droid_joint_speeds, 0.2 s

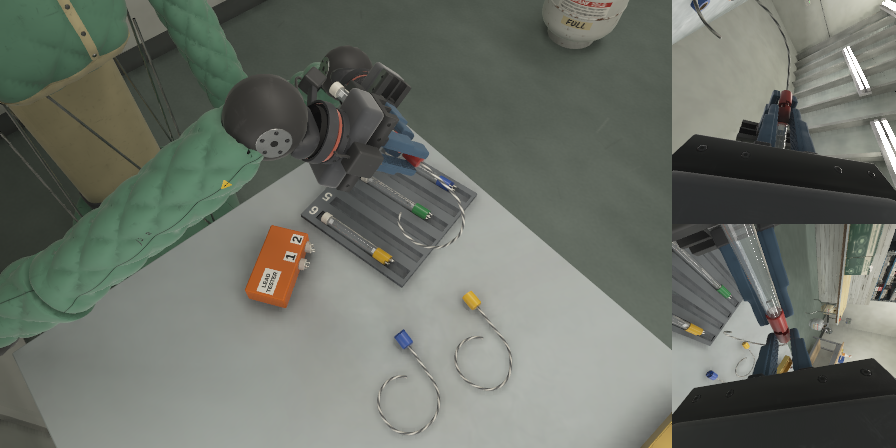R joints 65 13 -53 97 57 -67 86, 848 208 225, 41 70 -59, 11 60 79, 18. L joints 17 3 5 122 -134 38 105, 809 223 215, 88 -37 28, 9 72 69, 17. Torso joints 590. Camera 1091 -120 746, -39 32 -86, 68 73 -4

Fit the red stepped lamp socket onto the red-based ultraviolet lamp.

[-0.01, 0.01, 0.00, 0.06, -0.02, -0.02, 0.04, 1.00, 0.00, 0.00, 0.00, 0.00, 0.00, 0.00, 0.00, 1.00, 0.000]
